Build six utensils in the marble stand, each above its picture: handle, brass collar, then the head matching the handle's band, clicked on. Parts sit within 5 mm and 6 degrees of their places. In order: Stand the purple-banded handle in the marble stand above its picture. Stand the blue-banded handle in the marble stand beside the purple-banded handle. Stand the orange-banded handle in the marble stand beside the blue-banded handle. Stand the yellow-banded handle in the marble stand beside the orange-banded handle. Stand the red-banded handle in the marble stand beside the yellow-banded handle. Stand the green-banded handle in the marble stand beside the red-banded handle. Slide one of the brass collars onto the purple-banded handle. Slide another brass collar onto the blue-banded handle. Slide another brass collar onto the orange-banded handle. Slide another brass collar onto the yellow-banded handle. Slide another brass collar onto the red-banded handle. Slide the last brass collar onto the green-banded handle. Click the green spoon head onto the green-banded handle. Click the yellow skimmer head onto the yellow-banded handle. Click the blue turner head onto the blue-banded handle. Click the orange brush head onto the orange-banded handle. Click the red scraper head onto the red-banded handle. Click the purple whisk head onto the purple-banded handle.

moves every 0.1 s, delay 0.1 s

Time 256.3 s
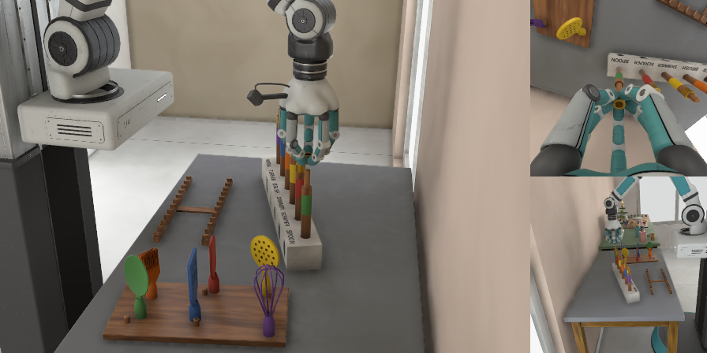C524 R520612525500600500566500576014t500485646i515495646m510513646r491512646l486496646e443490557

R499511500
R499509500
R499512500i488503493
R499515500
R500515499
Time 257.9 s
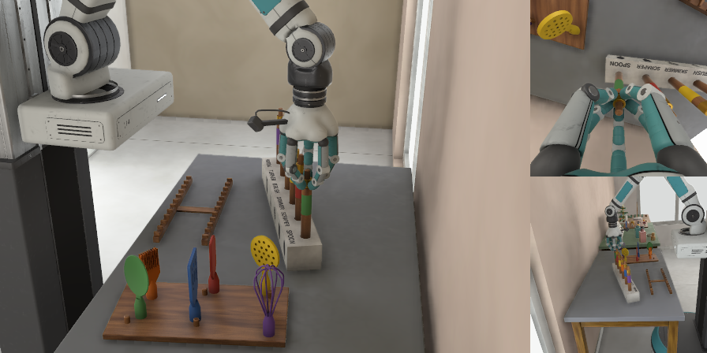C524 R520624525500600500566500576018t500484646i516495646m511515646r490514646l485495646e450494555

Rt500493500i507498500m504506500r496505500l493497500
Rm503505501
Rt500496501l495498501
Rt500498501i502499501r499502501
hold
hold
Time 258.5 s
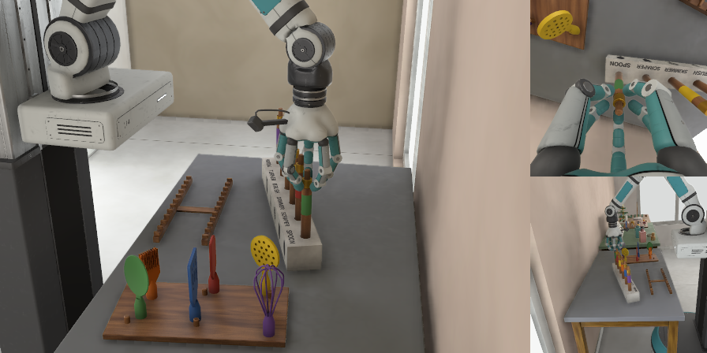C524 R520624525500600500566500576032t500476647i523492646m514519646r486519646l477492646e450494555

R499486499t500496500i503499500m502503500r498503500l496499500
R498474499t500494500i505499500m503505500r496505500l494498500
R494471497500502500500
R489476493500505500500i503499500m502503500
R485484490500510500500
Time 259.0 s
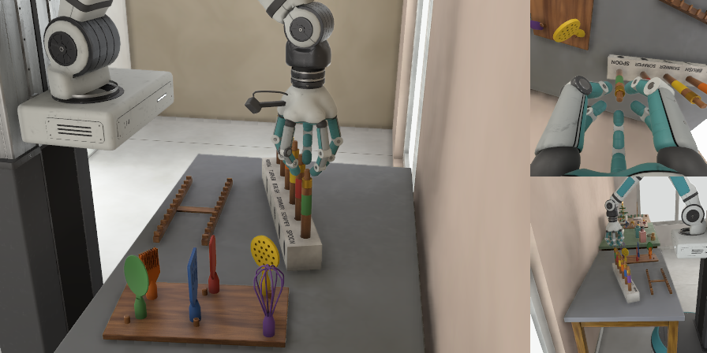C524 R519614524500600500567500574043t500471647i528491647m517524646r483524647l472491646e445491556

R483491488501516500500
R482494489501519500500
R483495489500519501500
R483495489499518501500
R483496489500519500500
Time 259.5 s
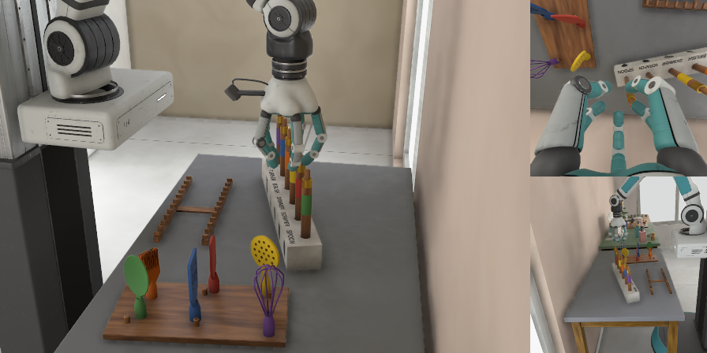C524 R510610518500600500587500550044t500470647i529491647m518525646r482525647l471491647e438488557

R483496490500519500500
R483496490500518500500
R483497489500518500500
R483498489500519500500
R483498489500519500500
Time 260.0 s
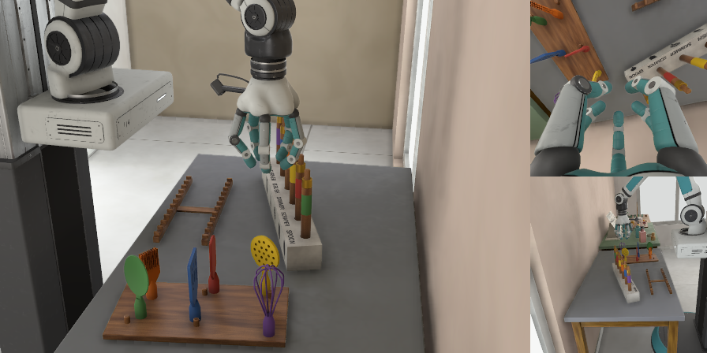C524 R501608512500600500599500516044t500470647i529491647m518525646r482525647l471491647e432486557

R484498489500519500500
R483499489500519500500
R483500490500518501500
R483500490500518501500
R483500489500519500500
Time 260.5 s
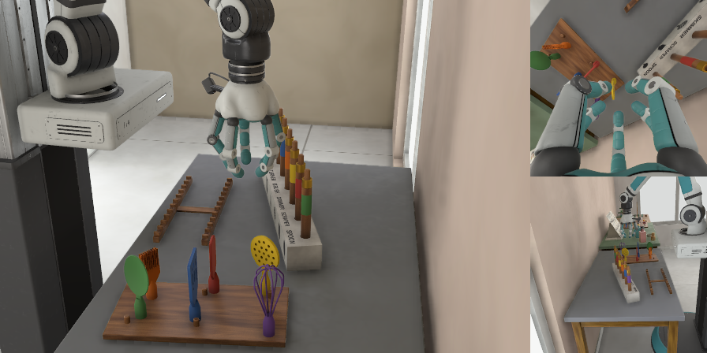C524 R492608506500600500598500479044t500470647i529491647m518525646r482525647l471491647e428485556

R483501489499519500500
R483502489499518500500
R484502490500518500500
R484502490500519500500
R484503489500519500500
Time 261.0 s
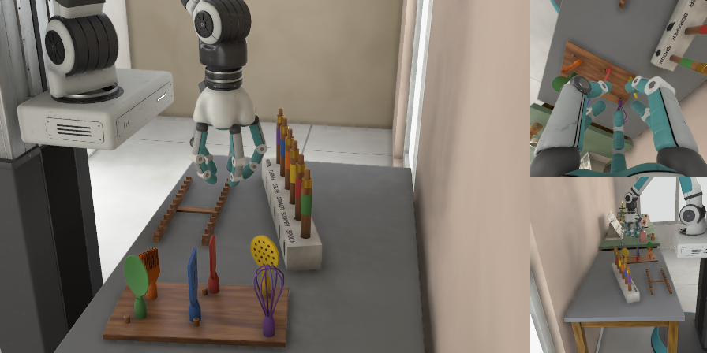C524 R484609500500600500584500446044t500470647i529491647m518525646r482525647l471491647e425485556

R484504489500518500500
R484505490500518501500
R484505490500519501500
R484505490500519500500
R484505490500519500500
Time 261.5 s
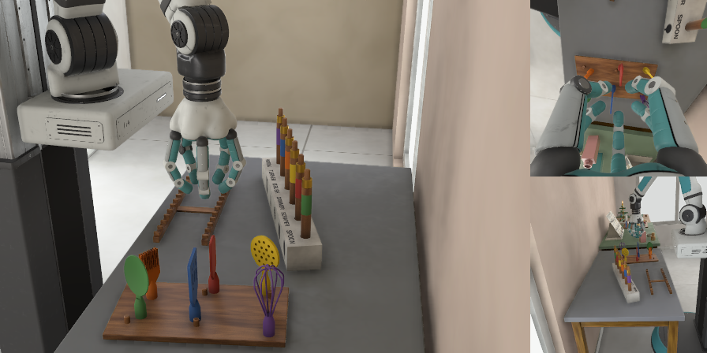C524 R475612494500600500559501419044t500470647i529491647m518525646r482525647l471491647e424485554

R484505490499519500500
R485506490499518500500
R485507491500518500500
R485507491500519500500
R484507490500519500500
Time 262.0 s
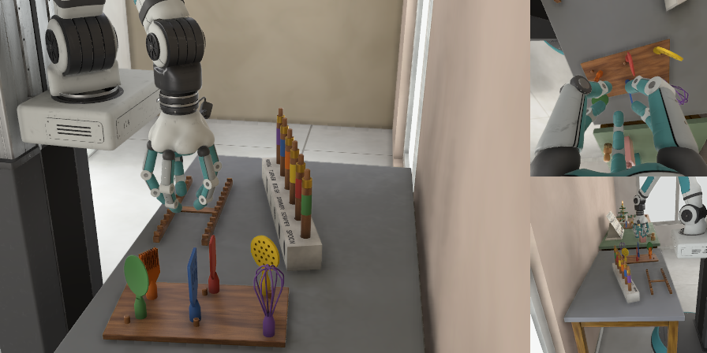C524 R467616488500600500527500404044t500470647i529491647m518525646r482525647l471491647e423485551

R485507491500518500500
R485508491500518500500
R485508491500519501500
R486509491500519501500
R486509491499518500500
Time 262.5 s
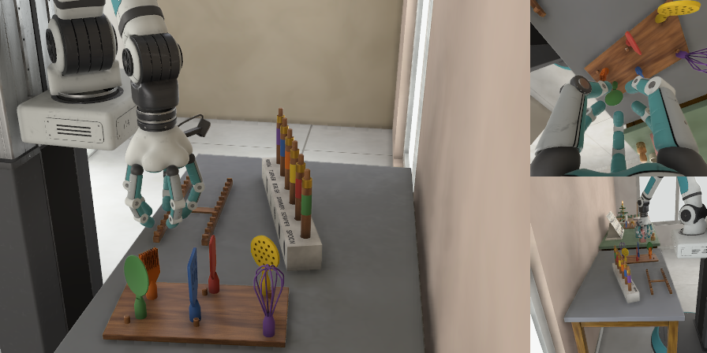C524 R459620483500600501491501400044t500470647i529491647m518525646r482525647l471491647e423487546

R486509491499518500500
R486509491500519500500
R487509492500518500500
R488508493500515500500
R490506494500511500500
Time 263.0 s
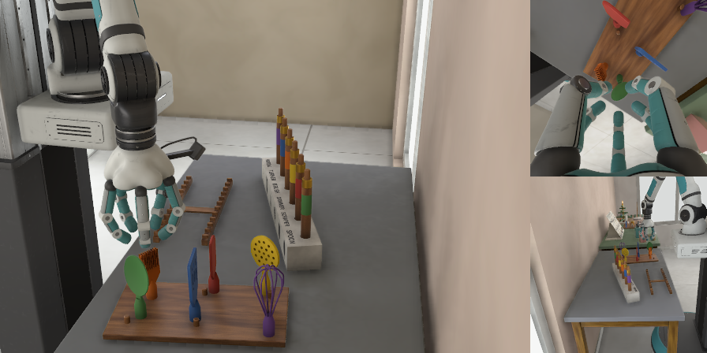C524 R452626478500600501457500410044t500470647i529491647m518525646r482525647l471491647e423489541

R493505496500508500500
hold
R499500500
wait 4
R500500501
hold
R500500501
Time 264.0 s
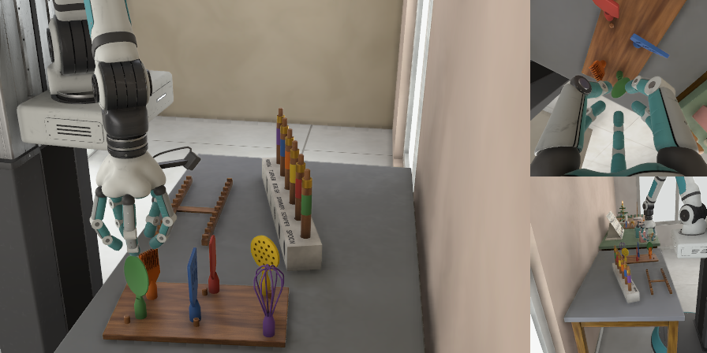C524 R449628476500600501449501414044t500470647i529491647m518525646r482525647l471491647e423489538

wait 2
R500510501
R500521501
R500527501
R499528500499500500500
R499528500
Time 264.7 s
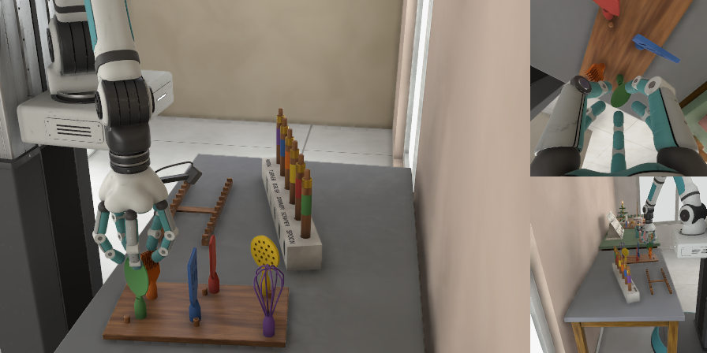C524 R450636477500600501449501414044t500470647i529491647m518525646r482525647l471491647e425492533

R499527500
R499523499
R498518498
R498510499
hold
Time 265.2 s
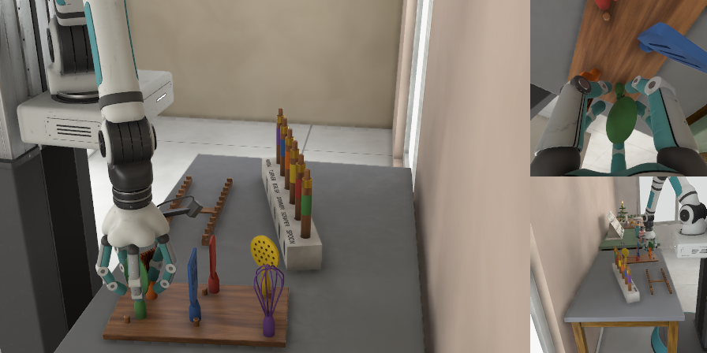C524 R449650476500600500449500414044t500470647i529491647m518525646r482525647l471491647e429499523

R500499501
hold
Rt500502500i498501500m499499500r501498500l501501500
Rt500506500i495502500m497496500r503496500l505502500
Rt500509500i492503500m495493500r505493500l508503500
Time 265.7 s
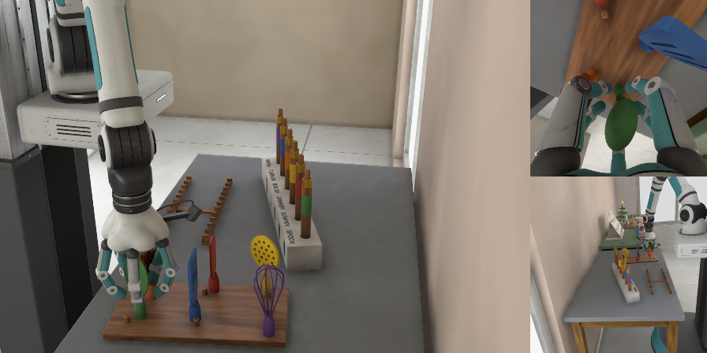C524 R449651476500600500449500414042t500471647i528491647m517524646r483524647l472491647e429500522

Rt500510500i490503500m494491500r506491500l510503500
Rt500511500i489503500m494491500r507491500l511503500
Rt500506500i489503500m493491500r507491500l511503500
Rt500506500i494502500m497495500r504495500l506502500
Rt500502499i497501499m498497499r502497499l503501499
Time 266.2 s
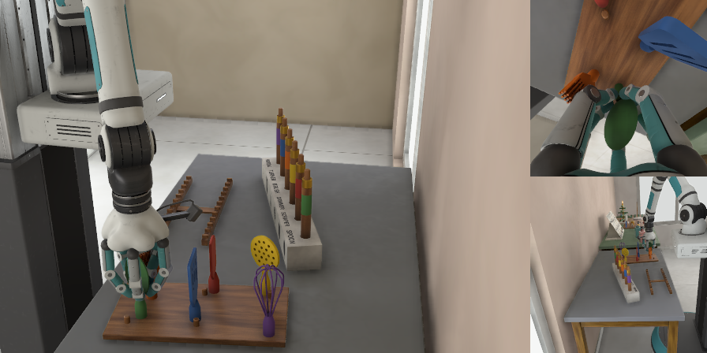C524 R449651476500600500449500414014t500485647i514495648m509513647r491512648l486495647e429500522

Rt500504498i494502496m497495496r504495496l506502496
Rt500507496i489504493m493491493r507490493l511504493
Rt500509494i486505490m492488491r509488490l514506490
Rt500506496i489505493m494491494r507490493l511505493
Rt500499500i498502498m499499499r501498498l502502498
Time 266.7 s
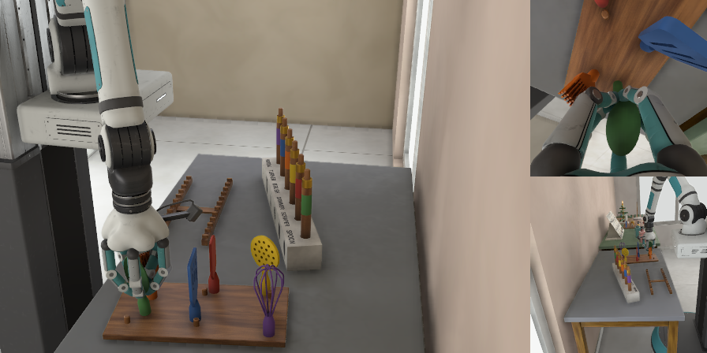C524 R449651476500600500449500414006t500491644i511495645m507510645r494510645l489495645e429500522

Ri498502499r501498499l502502499
Rl502502499
hold
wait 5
R499498501
R499490501
